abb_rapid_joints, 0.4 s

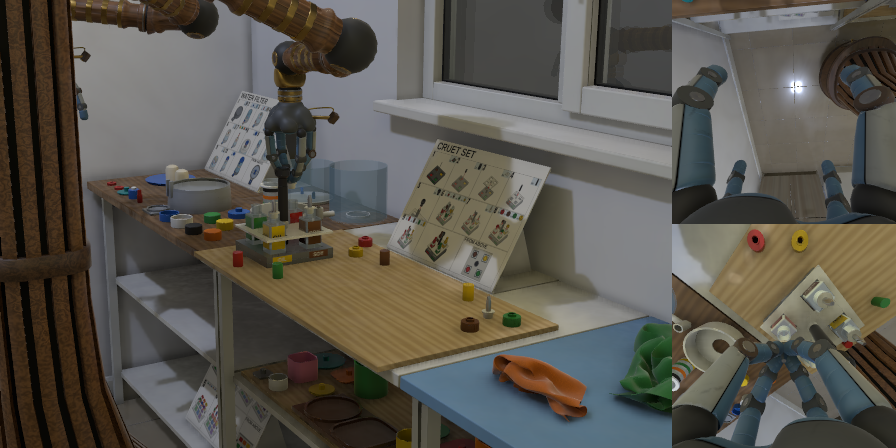R joints 16 64 -100 98 63 -85 -94, 550 90 195, 0 -1 -100, -100 1 0, 5, tips 0 -13 178, 12 0 179, 0 12 179, -12 0 179. L joints 21 68 101 131 -66 -97 -21, 111 655 310, 0 0 -100, 66 -75 0, 195, tips 0 110 179, 110 0 179, 0 -110 179, -110 0 179. Torso joints 560. Base. Camera -548 -2062 698, 48 84 -25, 87 -49 0
T_ROB_R: MoveAbsJ [16.4,64.4,-100.0,98.0,63.1,-84.9,-94.3], vmax, fine, tool0;
T_ROB_R: g_MoveTo 4.8;
T_ROB_R: Set_thumb [0.0,-12.6,178.3];
T_ROB_R: Set_index [12.3,-0.4,178.7];
T_ROB_R: Set_middle [-0.1,11.9,179.1];
T_ROB_R: Set_ring [-12.2,0.0,178.6];
T_ROB_L: MoveAbsJ [20.5,68.0,100.6,130.7,-66.2,-96.6,-20.7], vmax, fine, tool0;
T_ROB_L: g_MoveTo 195.4;
T_ROB_L: Set_thumb [0.0,109.7,178.9];
T_ROB_L: Set_index [109.7,0.0,178.9];
T_ROB_L: Set_middle [0.0,-109.8,178.8];
T_ROB_L: Set_ring [-109.8,0.0,178.8];
Set_torso [559.5];
Set_base [0.0,0.0,0.0];

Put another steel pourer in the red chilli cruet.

T_ROB_R: MoveAbsJ [16.6,63.5,-100.8,97.4,61.9,-83.7,-94.6], vmax, fine, tool0;
T_ROB_R: g_MoveTo 0.0;
T_ROB_R: Set_thumb [0.0,-4.8,174.1];
T_ROB_R: Set_index [-0.9,-0.3,171.2];
T_ROB_R: Set_middle [0.0,-1.7,171.3];
T_ROB_R: Set_ring [0.4,0.1,171.7];
T_ROB_L: MoveAbsJ [20.6,68.0,100.6,130.6,-66.2,-96.6,-20.6], vmax, fine, tool0;
